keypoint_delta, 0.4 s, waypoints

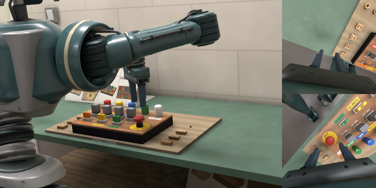R -43 384 1352, 0 100 0, -41 0 91, 64. L -430 367 1622, 0 100 0, 92 0 -40, 38. Base. Camera 530, -2 26 97, 100 9 0

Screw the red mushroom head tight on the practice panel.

R532451450507500484492500512 L500500500 B500500500
